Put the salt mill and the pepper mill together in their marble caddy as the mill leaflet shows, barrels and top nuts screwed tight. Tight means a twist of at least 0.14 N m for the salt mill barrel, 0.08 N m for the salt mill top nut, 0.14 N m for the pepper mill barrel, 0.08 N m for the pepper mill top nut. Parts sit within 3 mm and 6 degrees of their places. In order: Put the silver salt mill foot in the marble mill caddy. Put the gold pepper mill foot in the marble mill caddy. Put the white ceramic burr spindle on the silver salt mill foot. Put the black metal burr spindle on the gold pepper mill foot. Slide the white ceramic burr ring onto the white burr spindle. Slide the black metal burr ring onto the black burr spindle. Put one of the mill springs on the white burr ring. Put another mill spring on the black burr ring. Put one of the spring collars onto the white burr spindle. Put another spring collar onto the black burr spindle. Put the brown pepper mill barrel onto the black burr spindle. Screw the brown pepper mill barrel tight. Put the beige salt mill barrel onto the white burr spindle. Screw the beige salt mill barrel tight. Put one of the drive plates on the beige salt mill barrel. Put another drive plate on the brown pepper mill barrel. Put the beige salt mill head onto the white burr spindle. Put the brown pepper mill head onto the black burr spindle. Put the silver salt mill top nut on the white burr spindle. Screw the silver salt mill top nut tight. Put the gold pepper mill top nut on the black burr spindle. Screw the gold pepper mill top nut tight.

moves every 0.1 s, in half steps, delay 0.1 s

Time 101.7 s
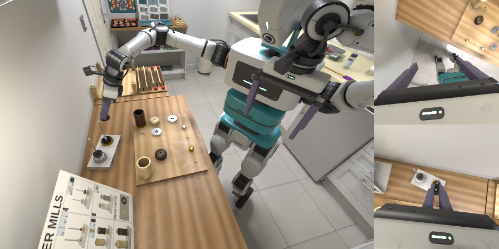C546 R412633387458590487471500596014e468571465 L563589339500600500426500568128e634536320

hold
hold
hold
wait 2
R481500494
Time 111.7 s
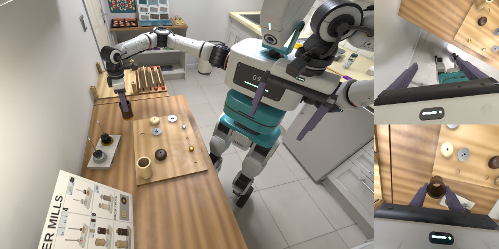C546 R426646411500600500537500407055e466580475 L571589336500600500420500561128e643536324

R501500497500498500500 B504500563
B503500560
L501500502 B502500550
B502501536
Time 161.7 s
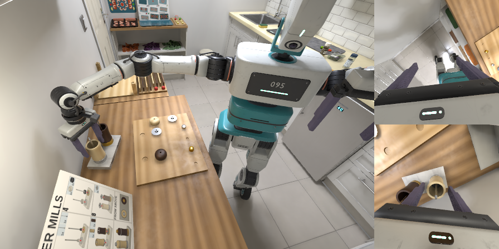C546 R406656360500600500472500404077e456584416 L610589333500600500402500521128e681536353

R501500502500384500500
R500502500500392500467
R500502500500432500500
R500500500500476500500
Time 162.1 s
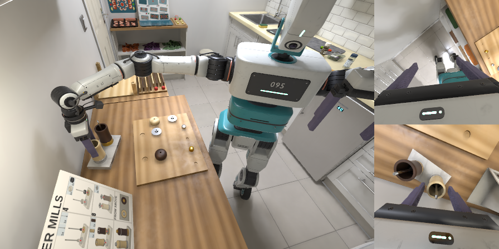C546 R406656360500600500550500414077e456585416 L610589333500600500402500521128e681536353

hold
hold
hold
R499500498500508500500
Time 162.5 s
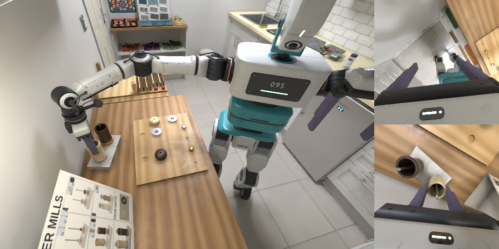C546 R406656360500600500554500416054e456585416 L610589333500600500402500521128e681536353

R499504498500544500500
R497506499500586500500
R497508499500604500500
R499508498500608500500e500494496
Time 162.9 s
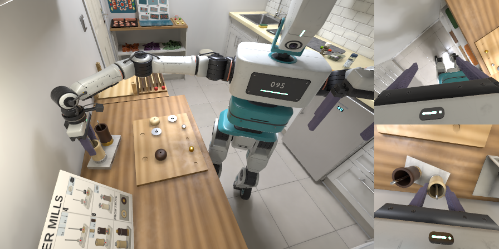C546 R406656360500600500504500400054e456585416 L610589333500600500402500521128e681536353

R499508498500608500500
R499508498500608500500
R499508498500608500500
R499508498500608500500
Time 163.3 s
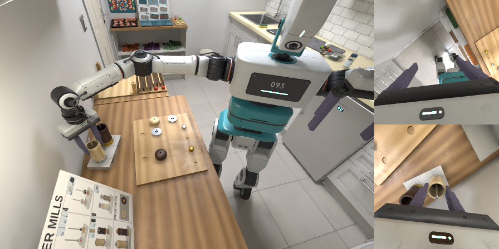C546 R405656360500600500431500428054e456584415 L610589333500600500402500521128e681536353

R499508498500608500500
R499508498497602499500
R502504499497564499500
R501500497499524498523
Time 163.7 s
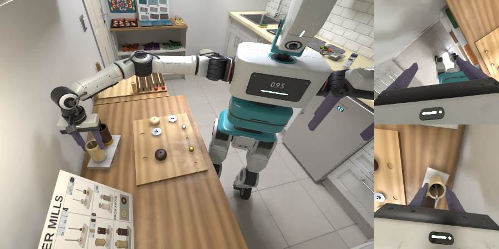C546 R406656361500600500401500487054e456585416 L610589333500600500402500521128e681536353

hold
R501498497
R501498502498500501500
hold
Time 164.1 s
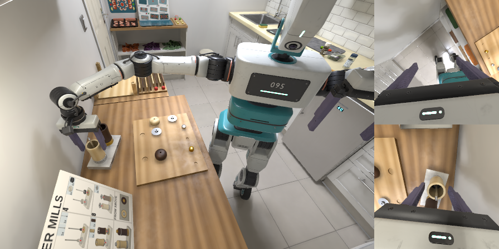C546 R406656360500600500401500489077e456584415 L610589333500600500402500521128e681536353

hold
hold
R500502500500454500500
R500502500500406500500
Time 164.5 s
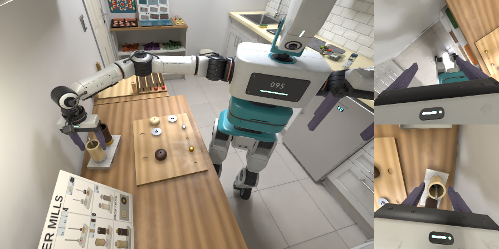C546 R406656360500600500403500476077e456585416 L610589333500600500402500521128e681536353

R500502500500390500500e499498498
R500500500500390500500
R500500500500390500500
R500500500502390499500
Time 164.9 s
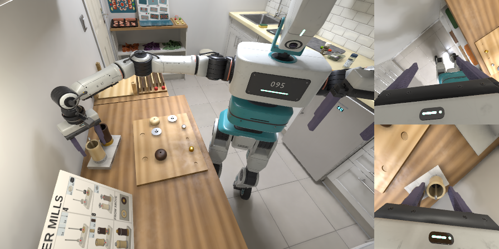C546 R406656360500600500444500417077e456584416 L610589333500600500402500521128e681536353

R500500500500390500500
R500500500500390500500
R500500500500390500500e501496497
R500500500500396500467
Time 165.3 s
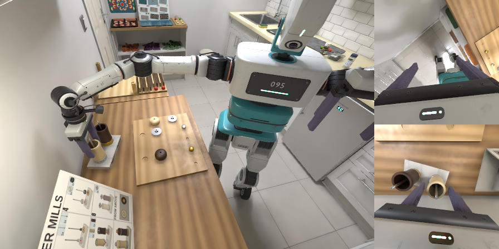C546 R406656360500600500523500403077e456585416 L610589333500600500402500521128e681536353

R500500500500436500500
R500500500500478500500
hold
hold
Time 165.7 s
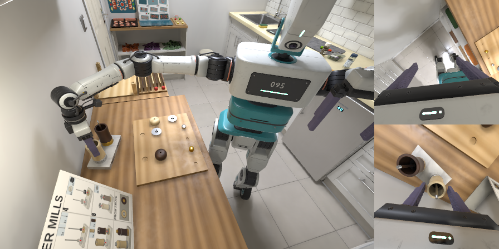C546 R406656360500600500559500419062e456585416 L610589333500600500402500521128e681536353

hold
R500502500500508500500
R500506500500548500500
R497512499500592500500
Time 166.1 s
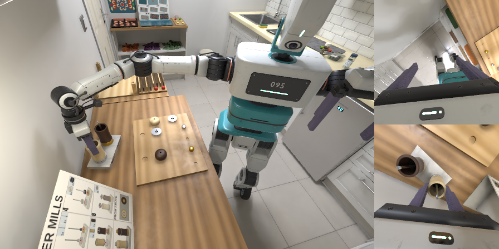C546 R406656360500600500546500411054e456585416 L610589333500600500402500521128e681536353

R497514499500614500500
R497518499502618499500
R497520499500618500500e499500498
R497522499500618500500e500498500
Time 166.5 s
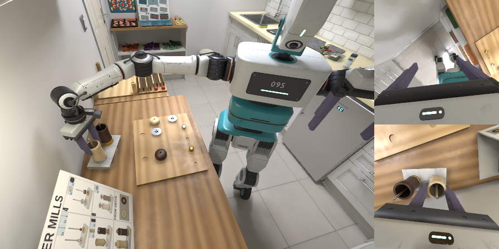C546 R405656360500600500472500404054e456585415 L611589333500600500402500521128e681536353

R497524499500620500500
R496526497500620500500
R495526498500620500500
R494528497500620500500
